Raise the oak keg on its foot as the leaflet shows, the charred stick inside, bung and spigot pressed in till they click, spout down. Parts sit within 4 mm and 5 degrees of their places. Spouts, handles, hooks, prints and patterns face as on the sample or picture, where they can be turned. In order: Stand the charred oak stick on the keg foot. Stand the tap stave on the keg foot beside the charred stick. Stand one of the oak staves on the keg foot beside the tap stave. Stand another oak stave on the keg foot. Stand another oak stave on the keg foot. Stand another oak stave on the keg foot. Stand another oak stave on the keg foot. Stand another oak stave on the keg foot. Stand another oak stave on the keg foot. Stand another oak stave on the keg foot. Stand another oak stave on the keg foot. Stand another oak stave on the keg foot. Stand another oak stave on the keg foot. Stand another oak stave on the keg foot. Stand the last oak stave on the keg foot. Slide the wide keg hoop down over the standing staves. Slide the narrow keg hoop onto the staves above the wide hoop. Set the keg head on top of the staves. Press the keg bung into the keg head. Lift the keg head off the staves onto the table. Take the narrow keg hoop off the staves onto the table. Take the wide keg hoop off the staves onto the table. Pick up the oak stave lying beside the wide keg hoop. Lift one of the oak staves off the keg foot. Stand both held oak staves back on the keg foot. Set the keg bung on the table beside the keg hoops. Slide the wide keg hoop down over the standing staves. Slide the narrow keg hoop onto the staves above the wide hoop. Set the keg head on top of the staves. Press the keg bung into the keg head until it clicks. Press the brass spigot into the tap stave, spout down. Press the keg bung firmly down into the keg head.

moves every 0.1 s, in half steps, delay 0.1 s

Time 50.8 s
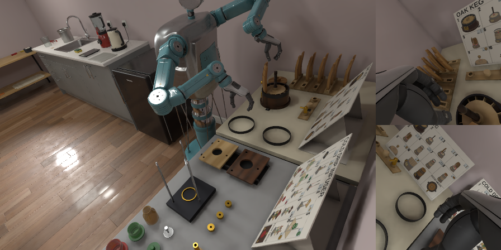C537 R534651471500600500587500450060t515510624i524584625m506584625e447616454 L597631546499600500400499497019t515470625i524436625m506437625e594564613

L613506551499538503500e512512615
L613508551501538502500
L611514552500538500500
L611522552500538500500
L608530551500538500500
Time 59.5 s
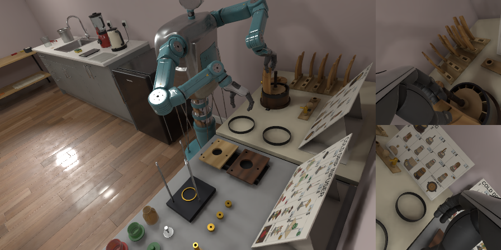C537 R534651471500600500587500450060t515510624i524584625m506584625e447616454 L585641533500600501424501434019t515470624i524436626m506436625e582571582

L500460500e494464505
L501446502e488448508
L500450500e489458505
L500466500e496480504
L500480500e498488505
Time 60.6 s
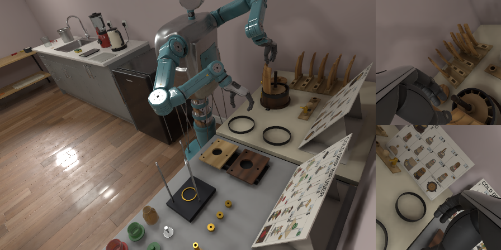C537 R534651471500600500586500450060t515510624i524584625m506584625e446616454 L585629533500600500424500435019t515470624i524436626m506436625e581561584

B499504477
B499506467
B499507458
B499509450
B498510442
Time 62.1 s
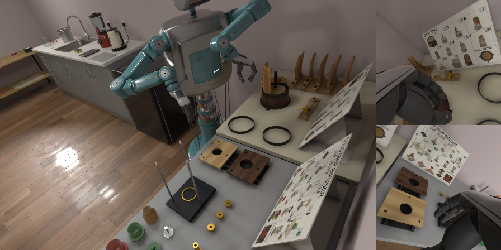C537 R463651474500600500536500407060t515510624i524584625m506584625e383616518 L542629491501600500400501496019t515470624i524436626m506436625e569562531

B498511439
B499509446
B499508455
B499506464
B499505474
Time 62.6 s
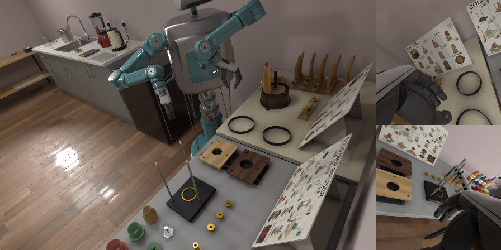C537 R443651485500600500515500401060t515510624i524584625m506584625e375616543 L523629484501600500402501518019t515470624i524436626m506436625e560562519

B500503484
B500501493
hold
hold
hold
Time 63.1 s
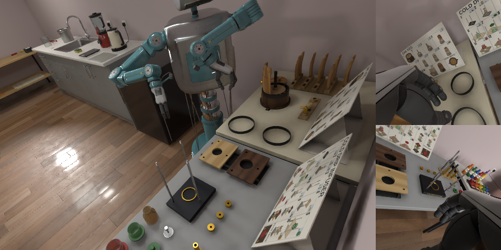C537 R440651486500600500512500401060t515510624i524584625m506584625e374616546 L520629484501600500402501521019t515470624i524436626m506436625e558562517

L500500500
hold
hold
L516500505500502500500m500501500
L536502514
L566502525500506500500
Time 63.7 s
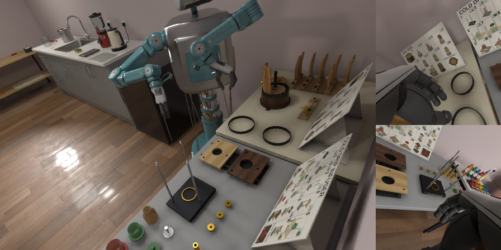C537 R440651487500600500512500401060t515510624i524584625m506584625e374616546 L522629484501600500402501522019t515470624i524436626m506436625e562561518

L590502533500508500500e594480523
L608502538501510502500e600460540
L613504542501510502500e603464550
L613504544501510502500e611482557
L616504545502510499500e612498563
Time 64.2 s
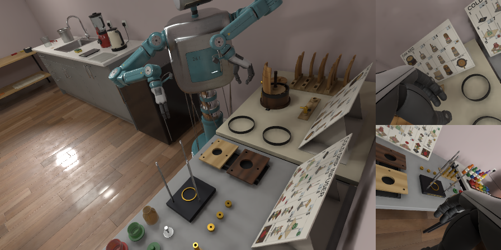C537 R440651487500600500512500401060t515510624i524584625m506584625e374616546 L548630494499600500405499530018t515470624i524436626m506437625e589554528

L617504542502510499500e611504575
L615504543502510499500e611520585
L613504544500510500500
L615504543500510500500
L615504543500510500500
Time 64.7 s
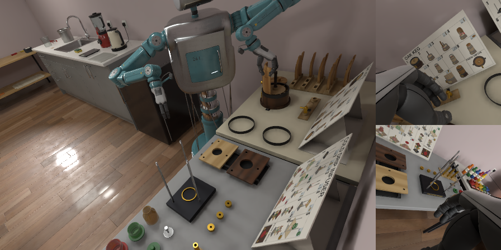C537 R440651487500600500512500401060t515510624i524584625m506584625e374616546 L579631505499600500408499539018t515470624i524436626m506437625e618561553

L614506542503510501500e580580634
L613510542503510501500e565606640
L615512543500508500500e541608645
L619514546499508498500
L615518543500510500500
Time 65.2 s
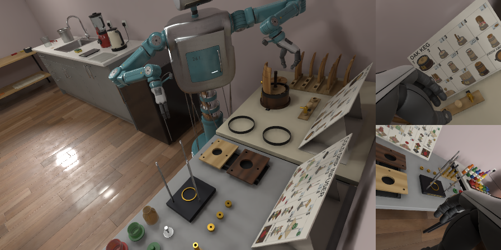C537 R440651487500600500512500401060t515510624i524584625m506584625e374616546 L609633517497600501412497547018t515470624i524436626m506437625e632585590

L613522544502510499500
L613524544502510499500
L613522542500510500500e470556579
L613522542500510500500e471546563
L613522542500512500500e475532548
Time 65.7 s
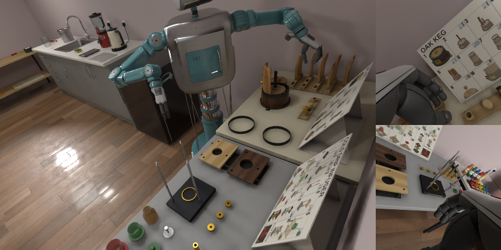C537 R440651487500600500512500401060t515510624i524584625m506584625e374616546 L639638528496600502416496555018t515470624i524436626m506437625e626602615

L613522542502512499500e481520534
L608524542501510497500e487514522
L602526539499508498500e493506512
L582530531500508500500e497504504
L560536522
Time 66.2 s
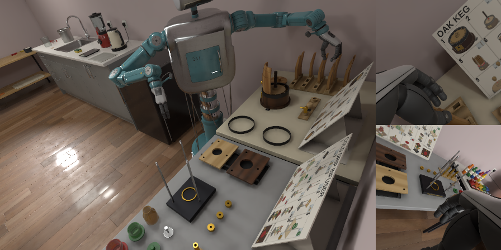C537 R440651487500600500512500401060t515510624i524584625m506584625e374616546 L668645539496600502422496562018t515470624i524436626m506437625e623605620

L532542511
L513544505501502497500
L503536501
L500524500
hold
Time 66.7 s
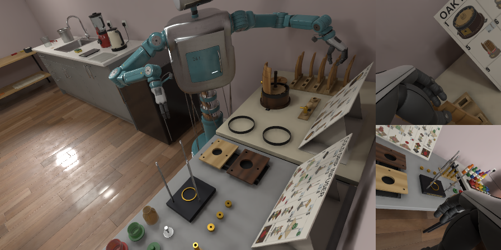C537 R440651487500600500512500401060t515510624i524584625m506584625e374616546 L674655541497600503423496564018t515470624i524436626m506437625e623605620

hold
L498500501
hold
Lt500498500i500504500m500503500
L500502500t500495500i500506500m500505500
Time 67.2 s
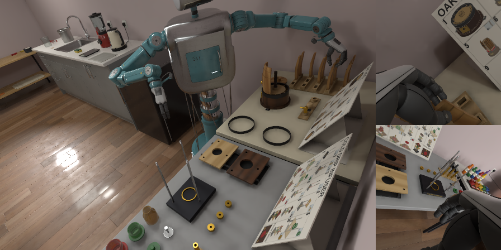C537 R440651487500600500512500401060t515510624i524584625m506584625e374616546 L674656541497600503423496564018t515470624i524436626m506437625e623605620

Li500506500m500505500
L500504500t500496500i500506500m500505500
Lt500496500i500506500m500505500
Lt500501500i500507500m500505500
Lt501489496i499506497m500505497
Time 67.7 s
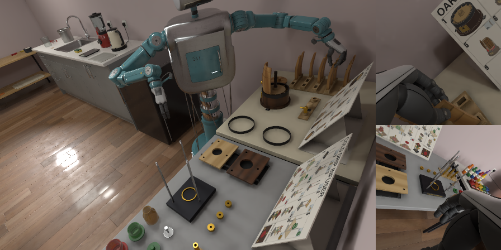C537 R440651487500600500512500401060t515510624i524584625m506584625e374616546 L674656541497600503423496564007t515466625i524445627m506444626e623605620

L500500500t504467484i496516492m499514491
L500496500t508450468i494523486m498521485
L499488498t509448462i493526484m497524483
L499478498t509449463i493527484m497525483e499506498
L500458500
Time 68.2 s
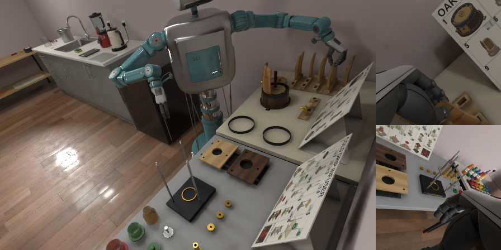C537 R440651487500600500512500401060t515510624i524584625m506584625e374616546 L674654541497600503423496564003t515463623i524446625m506445624e623606620

L500440500498502501500
L493430499501510502500
L486432498501522502500
L473446495500542500500e500500500
L463460494500558500500e498504501
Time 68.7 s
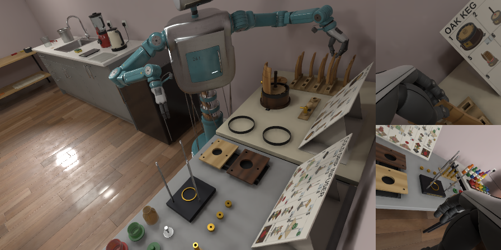C537 R440651487500600500512500401060t515510624i524584625m506584625e374616546 L672639541497600503431496573003t515463623i524446625m506445624e624604620

L454472492500572500500e500500500
L449480492500580500500e505500491
L446486491500584500500e506502486
L448486490500584500500
L448492490500584500500
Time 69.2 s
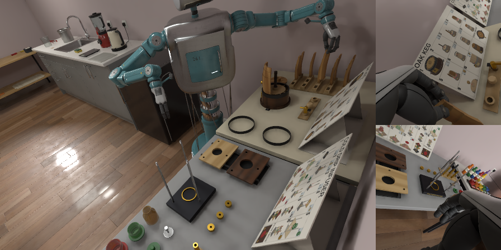C537 R440651487500600500512500401060t515510624i524584625m506584625e374616546 L658632538500600504501496600003t515463623i524446625m506445624e625604618

L446496491500584500500
L446498491500584500500e516484465
L447498493501584502500e516484461
L449500492500584500500
L448500490500582500500
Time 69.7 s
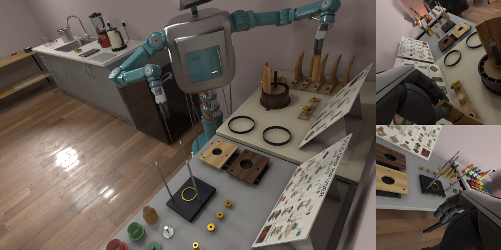C537 R440651487500600500512500401060t515510624i524584625m506584625e374616546 L645632536503600503565496576003t515463623i524446625m506445624e629599609

L446500491500582500500
L447500493502584499500
L447500493500584500500
L448500490500584500500
L448500490500582500500
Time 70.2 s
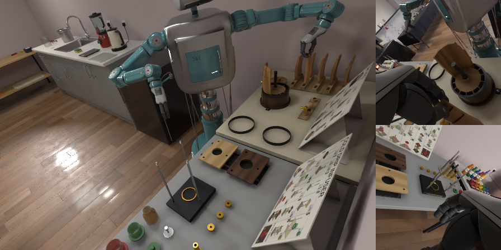C537 R440651487500600500512500401060t515510624i524584625m506584625e374616546 L631632534504600500599496510003t515463623i524446625m506445624e632589597

L447500493500582500500
L447500493500584500500
L449500492500584500500t510450464i493528483
L448498490500582500500e495466445
L446498491501582502500e490466445
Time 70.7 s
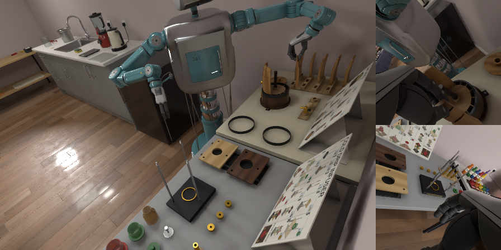C537 R440651487500600500512500401060t515510624i524584625m506584625e374616546 L617632532504600497578495437003t515463623i524446625m506445624e632581582

L447500493500582500500e489468445
L449500492500582500500e488472448
L448498490500582500500e484472445
L449500492500582500500e483476448
L452500493500576500500e480476452
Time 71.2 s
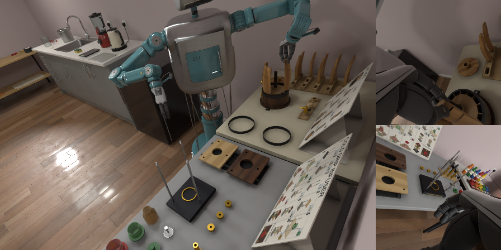C537 R440651487500600500512500401060t515510624i524584625m506584625e374616546 L603631529501600496513496401003t515463623i523446625m506445624e628573568

L456500493501570502500
L465498493499558503500
L473498495498544501500
L481500498500528500500
L487500497500518500500
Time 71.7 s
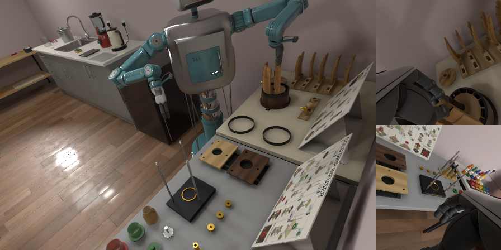C537 R440651487500600500512500401060t515510624i524584625m506584625e374616546 L593631528498600496460495409003t515463623i523446625m506445624e625570560

L495500498
hold
L500500500500500500500
hold
L500500500
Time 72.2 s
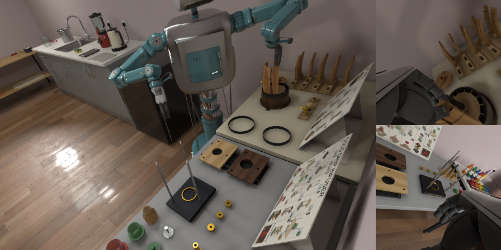C537 R440651487500600500512500401060t515510624i524584625m506584625e374616546 L592631527498600496455495411003t515463623i523446625m506445624e624569559

L496504504502500499500
L492510511506498499500
L489516510
L490518507504500498500
L494514505502500499500
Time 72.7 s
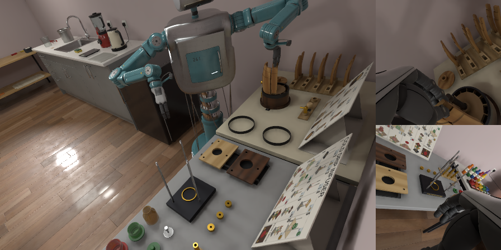C537 R440651487500600500512500401060t515510624i524584625m506584625e374616546 L590634529498600499455498411003t515463623i523446625m506445624e623570557

L499510503498500501500
L501506502496500502500
L501506502496500504500
L501508502
L500510500
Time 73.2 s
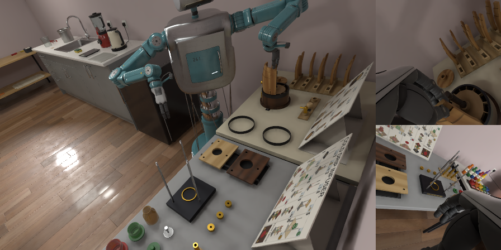C537 R440651487500600500512500401060t515510624i524584625m506584625e374616546 L590636530497600497455496411003t515463623i523446625m506445624e624572558

L499514498502500499500
L499518498503500496500
L499516498
L499512498502500499500
L499508498
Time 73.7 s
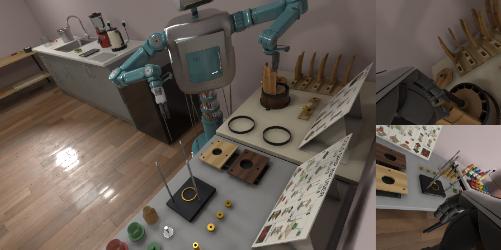C537 R440651487500600500512500401060t515510624i524584625m506584625e374616546 L590640530498600498455498411003t515463623i523446625m506445624e624573556

hold
hold
hold
Lt504471487i497516493m499513493
L500498500t500499500i500501500m500501500
Lt500501500i499499500m500499500
